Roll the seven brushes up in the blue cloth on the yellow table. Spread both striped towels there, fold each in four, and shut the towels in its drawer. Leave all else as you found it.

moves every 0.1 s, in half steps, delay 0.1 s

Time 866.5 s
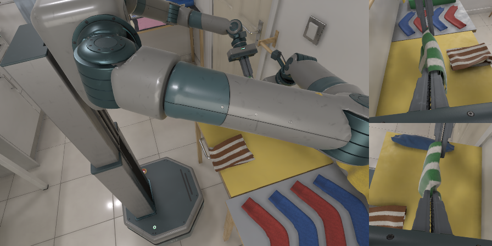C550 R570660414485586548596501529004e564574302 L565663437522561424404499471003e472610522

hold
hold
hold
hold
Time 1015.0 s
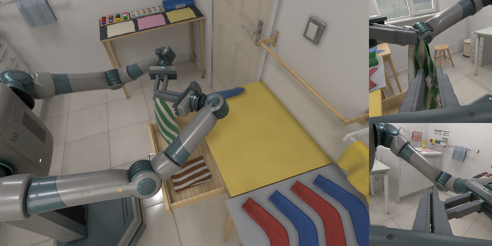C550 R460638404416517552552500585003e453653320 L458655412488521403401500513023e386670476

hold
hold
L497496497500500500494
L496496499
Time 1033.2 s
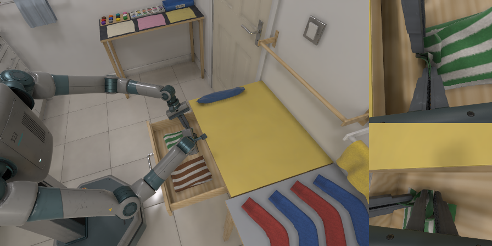C550 R495743422515572568522564427015e423699317 L487744434538586465408530473003e378679476

R506480479
R508476473
R509474471500500500504
R509474469
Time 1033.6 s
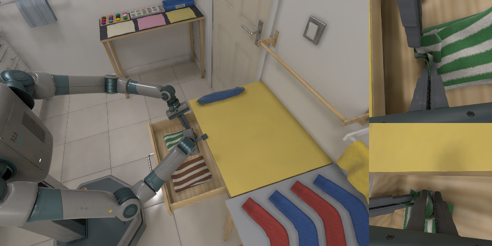C550 R496740419515572567522564426015e424699315 L487744434538586465408530473003e378679476

R509472471
R506472473497500497500
R504474474493500496500
R500474471487502494500
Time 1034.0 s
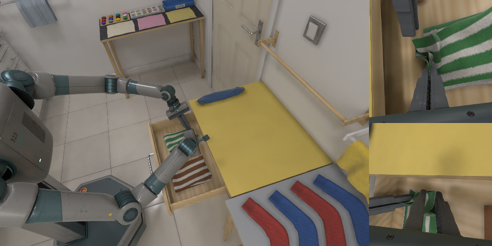C550 R497737415516573567523563426019e425698312 L487744434538586465408530473003e378679476

R497472468483502493505
R490468462479502492500
R486468456476500491500
R483468453473500492500
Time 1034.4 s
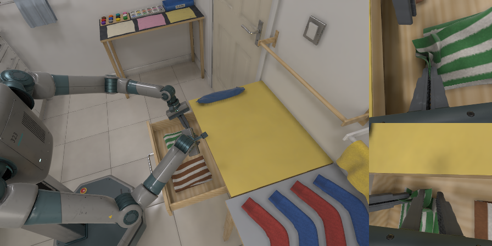C550 R497732410519578560524556420024e426698309 L487744434538586465408530473003e378679476

R479468452471502491500
R476468453472502490500
R477468451472502490500
R478470454474500490500
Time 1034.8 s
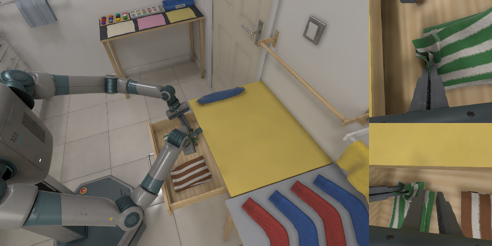C550 R494728402524584548526542413024e428697306 L487744434538586465408529473003e378679476

R481472459475500493500
R484476464479500494500
R486480471483502495500
R492486479
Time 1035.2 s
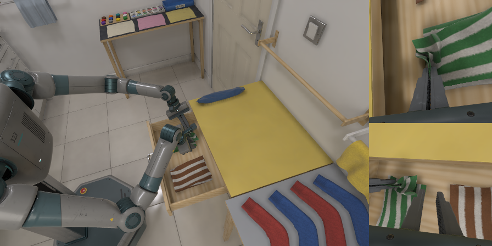C550 R491724396528589537528529408024e430695304 L487744434538586465408530473003e378679476

hold
R497494495
hold
hold
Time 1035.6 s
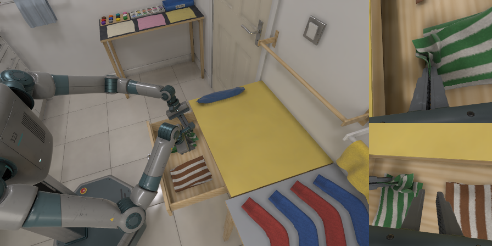C550 R490723394530590533527526407024e431694304 L487744434538586465408530473003e378679476

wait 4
R498498499
hold
hold
L501498498500500500514
L502496499500500500511
L504496499
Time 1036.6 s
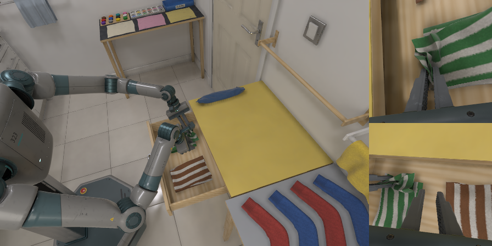C550 R490722395529590533527526407024e431694304 L487744434538586465408529473017e378679476

L506494500
L510492501
L514490502
L517490505
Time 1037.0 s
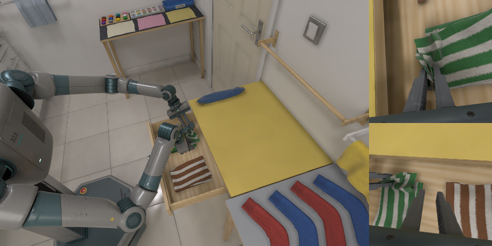C550 R490723395529590533527526407024e431694304 L488744434538586465408529473014e380678476

L518490503500500500505
L519490506
L517490505
L512484503504500499497
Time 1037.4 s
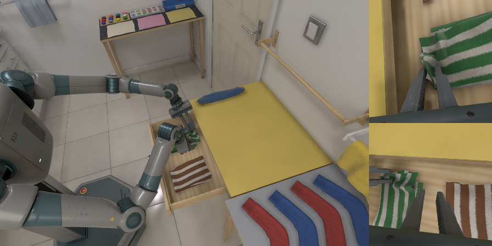C550 R490723395529590533527526407024e431694304 L491743435538586465408529473019e382677474

L504476499506498500500
L495468496508498500500
L489462495510496501500
L481460492510496501500
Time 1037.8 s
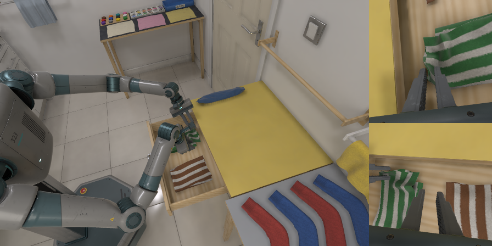C550 R490723395529590533527526407024e431694304 L492739435538587468409530473016e383676475

L476456489512496501504
L469456487514496502500
L466454482514496502500
L460456480516496503500
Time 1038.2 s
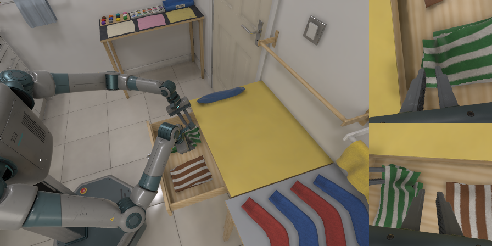C550 R490723395529590533527526407024e431694304 L488733433538589475409531473020e382674477

L456456479516494503500
L454458478516494503500
L454460478516494503503
L456462479514496502500
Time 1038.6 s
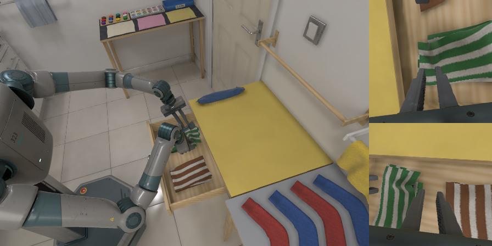C550 R490723395529590533527526407024e431694304 L482726430538591484409533473023e381671480

L458464479514496502500
L461466482514496502500
L465468483512496501500
L471472485510496503500
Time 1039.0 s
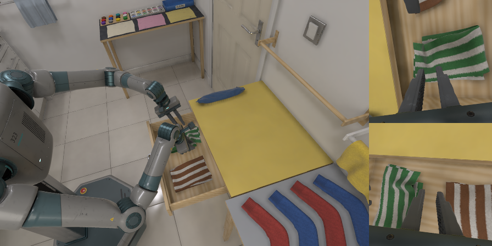C550 R490723395529590533527526407024e431694304 L476721427537592492410534473023e381670481

L477476487508498502504
L484484491506498502500
L489490495504500501497
hold
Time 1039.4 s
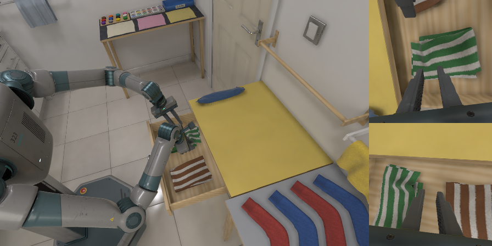C550 R490723395529590533527526407024e431694304 L472718426537593496410534473027e382669481

hold
hold
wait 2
R500500506498500499500 L497492503496500499500
R502500513496502501505 L495488509494502500505
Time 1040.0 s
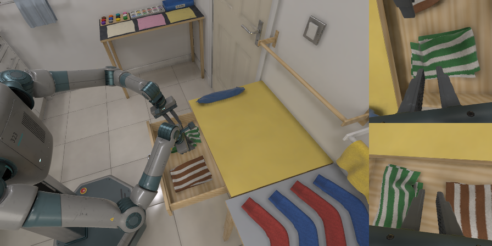C550 R490723395529590533527526407024e431694304 L472718426536593496410534473024e382668481

R504502520495504503500 L493484517490502499500
R507504525493504504500 L492480521487504500500
R509508528493506504500 L489476522484504499500
R509512532493506504500 L487472523484504499500
